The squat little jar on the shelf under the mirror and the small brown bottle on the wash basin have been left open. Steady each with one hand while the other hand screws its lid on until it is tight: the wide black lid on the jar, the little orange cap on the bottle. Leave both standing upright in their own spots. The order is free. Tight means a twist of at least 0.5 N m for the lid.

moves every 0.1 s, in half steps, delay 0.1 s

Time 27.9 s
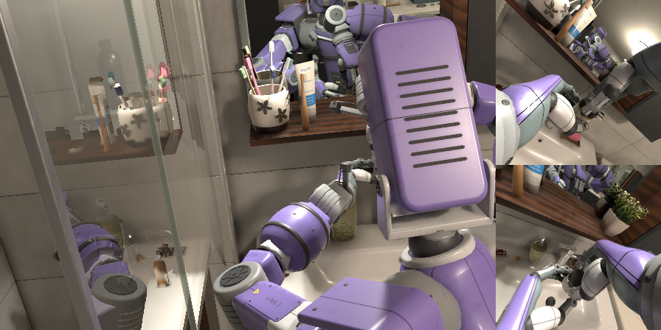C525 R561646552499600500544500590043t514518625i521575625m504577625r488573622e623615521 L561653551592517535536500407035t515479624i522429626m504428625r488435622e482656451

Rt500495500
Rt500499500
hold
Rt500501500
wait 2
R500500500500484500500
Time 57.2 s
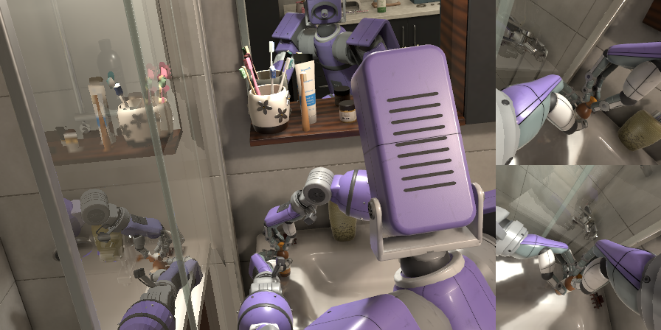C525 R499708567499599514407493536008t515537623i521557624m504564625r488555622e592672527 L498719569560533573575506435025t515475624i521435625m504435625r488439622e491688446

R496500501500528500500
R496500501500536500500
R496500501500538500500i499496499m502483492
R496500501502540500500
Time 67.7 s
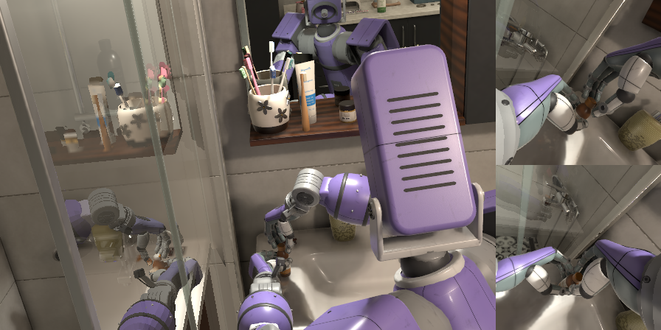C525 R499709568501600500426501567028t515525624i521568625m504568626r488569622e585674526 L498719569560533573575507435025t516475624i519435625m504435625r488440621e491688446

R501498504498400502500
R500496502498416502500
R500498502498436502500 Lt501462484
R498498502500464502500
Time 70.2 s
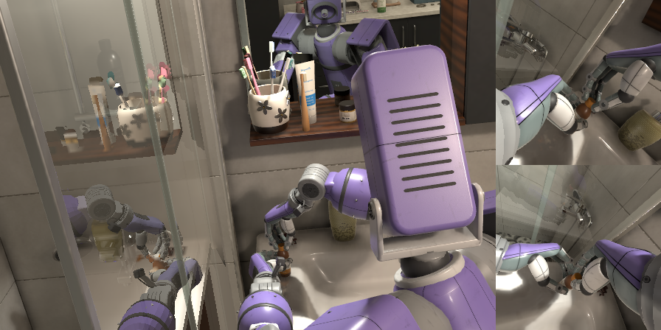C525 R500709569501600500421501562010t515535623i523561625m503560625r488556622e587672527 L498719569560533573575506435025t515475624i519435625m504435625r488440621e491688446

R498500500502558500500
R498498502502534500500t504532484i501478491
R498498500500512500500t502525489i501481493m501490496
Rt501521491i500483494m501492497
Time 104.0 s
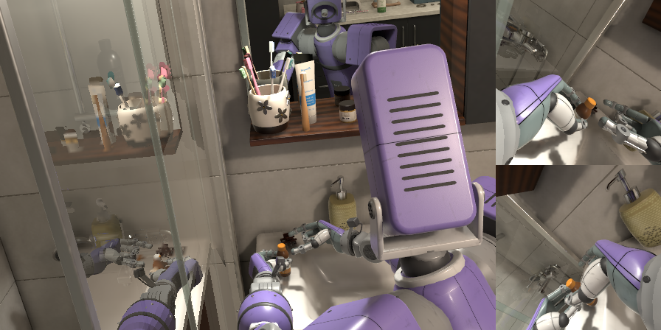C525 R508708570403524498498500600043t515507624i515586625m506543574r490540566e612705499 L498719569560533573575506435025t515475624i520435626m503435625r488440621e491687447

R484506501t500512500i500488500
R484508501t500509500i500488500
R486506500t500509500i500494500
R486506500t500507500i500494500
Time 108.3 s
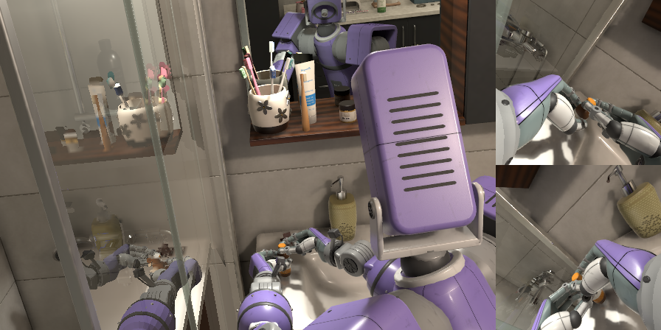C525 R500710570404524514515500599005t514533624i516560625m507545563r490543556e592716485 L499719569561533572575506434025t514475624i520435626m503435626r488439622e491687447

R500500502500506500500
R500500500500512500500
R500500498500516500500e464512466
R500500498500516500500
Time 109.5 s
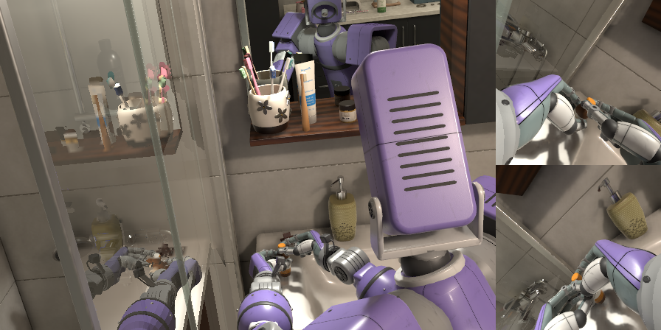C525 R501710569408524531532500595005t514533624i515561625m507545563r490543556e583719476 L499719569561533572575506434025t514475624i520434626m503435626r488439622e491687447

R498502500500516500500t508536482
hold
hold
R498500500500508500500e482500487
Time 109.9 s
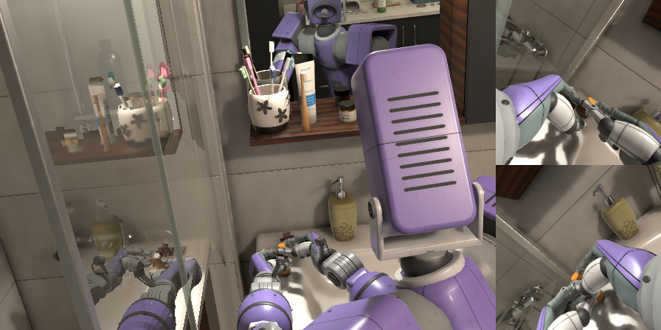C525 R501711569411524538540500592005t514533624i516561626m507545563r490543556e577720471 L499719569561533572575506434025t514474624i522434626m503434626r487439621e491687447

R498500498500514500500e466498477
R496500499500518500500e457496471
R498500500500518500500e459494472
R498500500500514500500 Lt503465486m501512494
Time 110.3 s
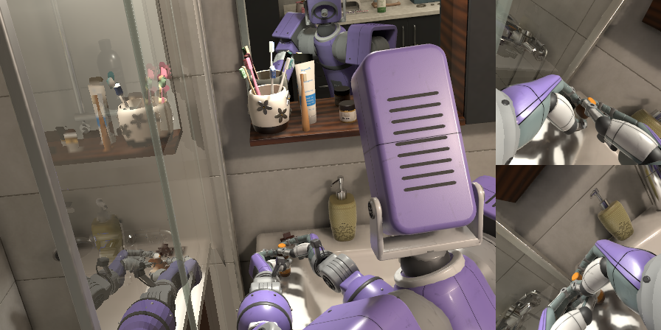C525 R500711569415525546547500588004t515533624i516560625m507545563r490543556e573720468 L499719569561533572575506434025t514475624i522435626m503434626r487439621e491687447

hold
hold
hold
Rt503519493i503480492
Rt500499500i500499500
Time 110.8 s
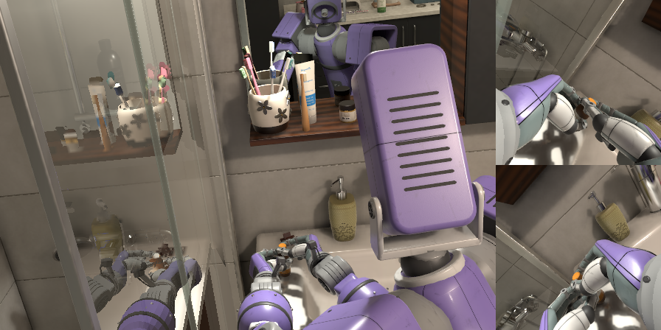C525 R500711569417524549551500586004t515533624i516560625m507545563r490543556e569719465 L499719569560533572575506434025t514475624i522435626m504435625r487439621e491687447

Ri500501500
Rt500499500i500502500
Rt501499500i500502500
Rt501499500i500502500
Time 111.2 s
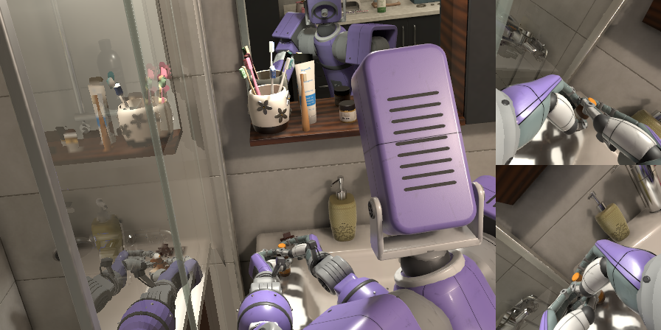C525 R500710569417524549551500586008t515530624i515562626m507545563r490543556e569719465 L498719569560533572575506434025t515475624i522435626m504435625r487440621e491687447

Rt501493500i500508500m500498503r500498504
Rt500486500i499513500m500499503r500497506
Rt500482500i500516500m500499507r500497507
Rt500485500i500514499m500499507r500499506 Lt502463485i498523491m500511496r501503499
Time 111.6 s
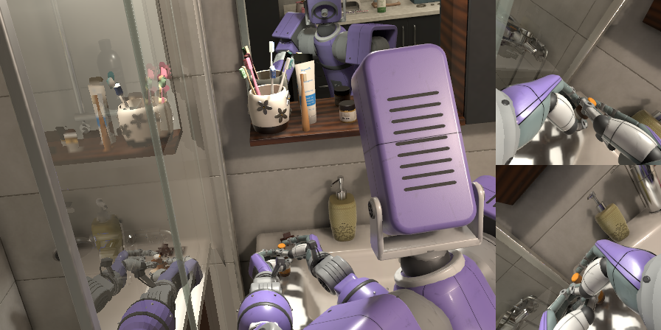C525 R500710569417524550551500586014t515526624i515567626m507544565r490542558e569719465 L498719569560533573575506435025t515475624i522435625m504435625r487440621e491687447

Rt500492500m500500506r500500504
Ri500504500m500500504
Rr500500501
Rr500500501
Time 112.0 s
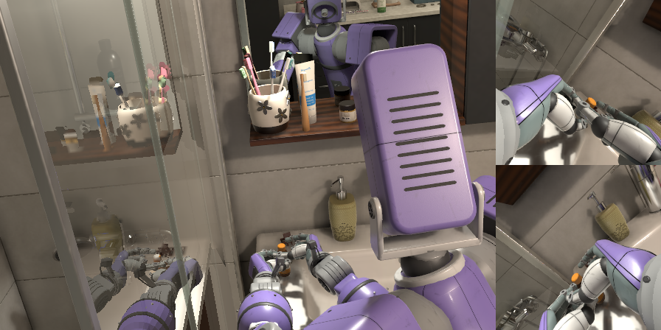C525 R500710569417524550551500586039t515509624i515584625m507543573r490540565e569719465 L498719569560533573575506435025t515475624i521435625m503435625r488440621e491687447

hold
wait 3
R508498497e517504503
R520494488e537510506
R535488482500498498500e565514513
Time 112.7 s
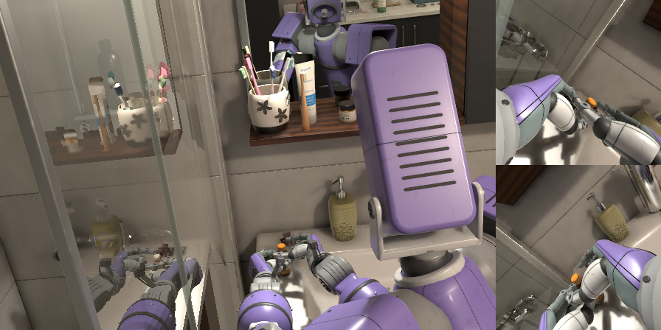C525 R501710569417525550551500586039t515509624i515584626m507543574r490540566e570719465 L498719569560533573575506435025t515475624i521435625m503435625r488440621e491687447

R547482478499492494500e594510531
R555474477496486488500e614502548
R557468478491482483500e613490558
R553466479490478479500
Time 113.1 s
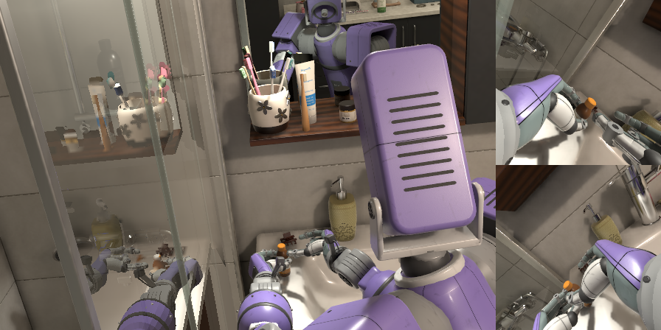C525 R511706564415530544546499589039t515509624i515584626m507543574r490540566e587721471 L498719569560533573575506435025t515475624i521435626m503435625r488440621e491687447

R552464481490476477500
R546472484493478481500
R535478488494484487500
R521486492496490490500
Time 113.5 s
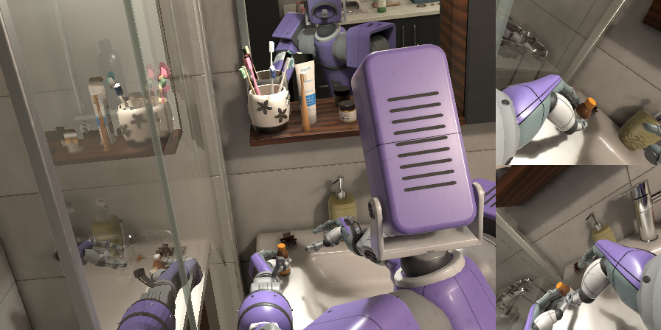C525 R521700560415544530532499595039t515509624i515584626m507543574r490540566e606716482 L498719569560533573575506435025t515475624i521435626m503435625r488440621e491687447

hold
R502498500
hold
hold
Lt501480495i500513496m500505498r500501500
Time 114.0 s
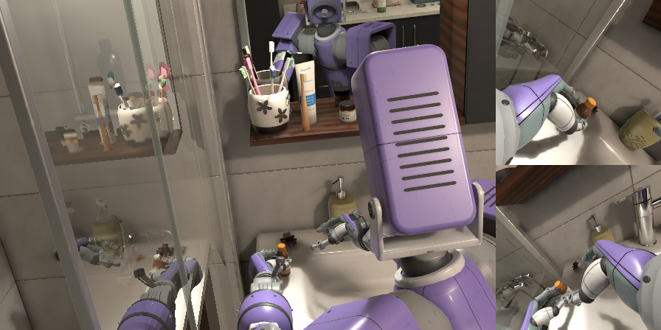C525 R523699559416547526530499596039t515509624i515584626m507543574r490540566e611714484 L498719569560533573575506435025t515475624i521435626m503435625r488440621e491687447

Lt501500500i500501500m500501500r500501500
Lt500501500i500499500m500499500r500499500
Lt500501500i499498500m500498500r500498500
Lt499501500i500498500m500497500r500496500
Lt499502500i500498500m500497500r500496500
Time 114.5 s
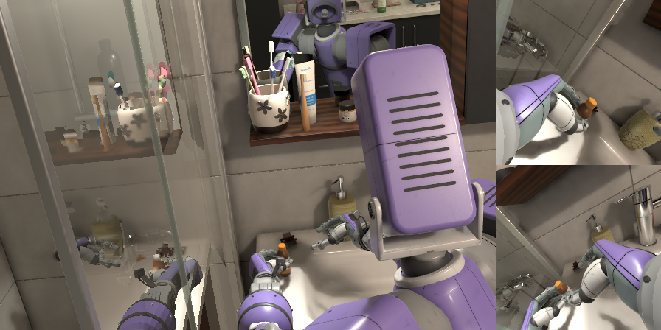C525 R523699559416547526530499596039t515509624i515584626m507543574r490540566e611714484 L498719569560533573575506435030t516478624i521433626m503434625r488439621e491687447

Lt499506499i500493499m500492500r500489500
Lt500510500i500488500m501488500r500485501
Lt500513500i500485500m501485500r500486501
Lt500509500i500489500r500486500
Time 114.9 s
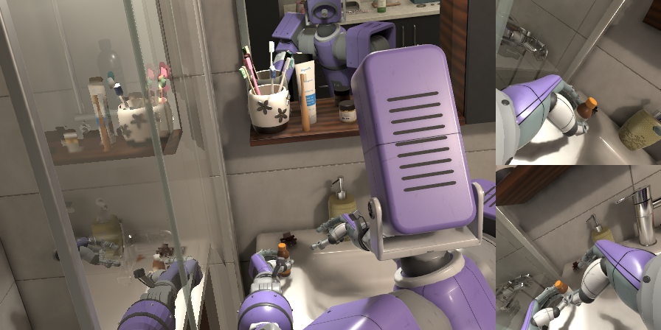C525 R523699559416547527530499596039t515509624i515584626m507543574r490540566e611714484 L498719569560533573575506435042t515483624i521426625m503425625r488428621e491687447

hold
Lt500501500
hold
hold
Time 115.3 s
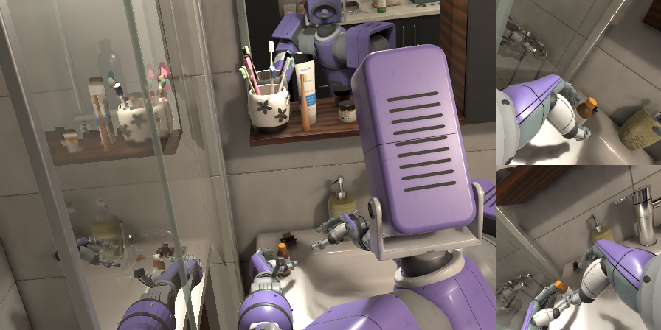C525 R523699559416547527530499596039t515509624i515584626m507543574r490540566e611714484 L498719569560533573575506435062t515492624i521415625m504415625r487415621e491687447

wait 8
L497496494
L490490488
L483484481
L480482475
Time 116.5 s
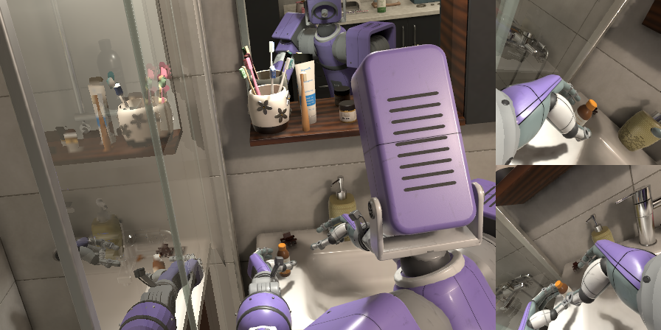C525 R523699559416547526530499596039t515509624i515584626m507543574r490540566e611714484 L498718568560533573575506435062t515492624i521415625m504415625r487414621e490689445

L487472470
L498460464
L504454465
L505460469
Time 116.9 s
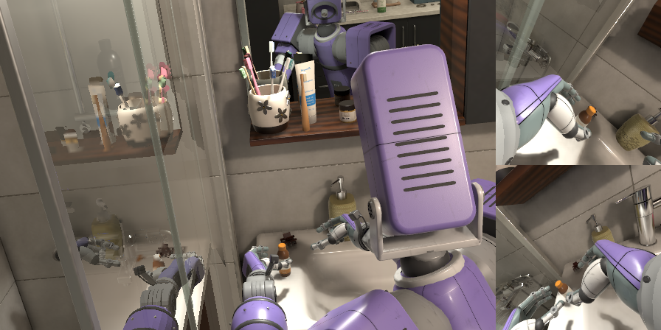C525 R523699559416547526530499596039t515509624i515584626m507543574r490540566e611714484 L495711561560533573576506435062t515492624i521415625m504415625r487414621e487696437

L505474481
hold
hold
hold
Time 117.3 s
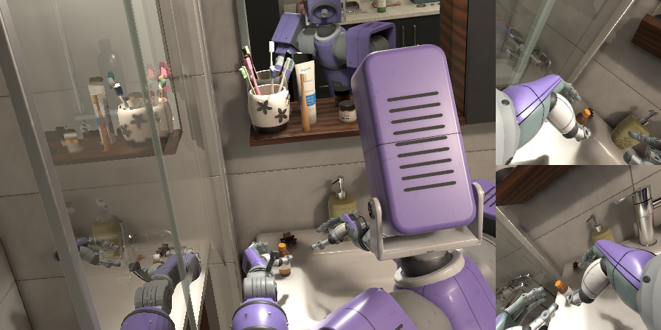C525 R523699559416547526530499596039t515509624i515584626m507543574r490540566e611714484 L496706558560533573576506435062t515492624i521415625m504415625r487414621e486700432

L502500500
hold
hold
hold
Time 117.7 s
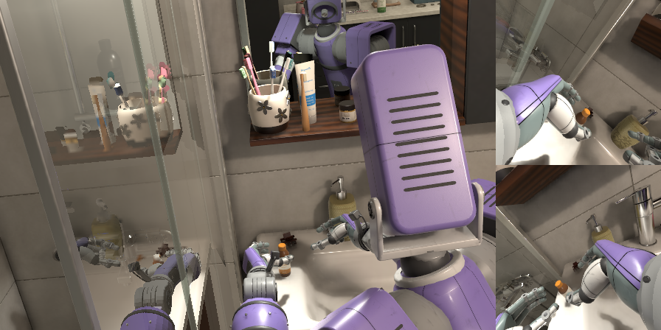C525 R523699559416547527530499596039t515509624i515584626m507543574r490540566e611714484 L496706558560533573575506435062t515492624i521415625m504415625r487414621e486700432

hold
hold
hold
hold
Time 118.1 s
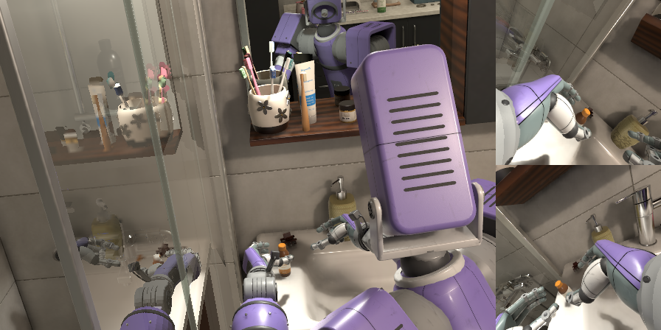C525 R523699559416547527530499596039t515509624i515584626m507543574r490540566e611714484 L496706558560533573575506435062t515492624i521415625m504415625r487414621e486700432

done
